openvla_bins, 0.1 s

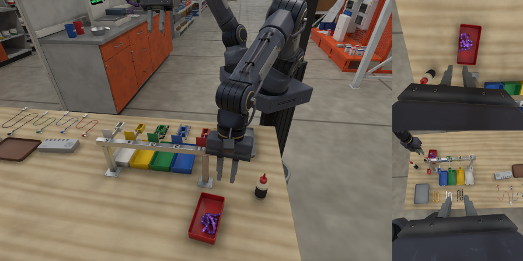R -148 -373 816, -5 100 2, -99 -5 11, 30. L 81 122 604, -3 89 45, -96 -15 25, 24. Camera 580, -2 -81 -59

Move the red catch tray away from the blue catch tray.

done
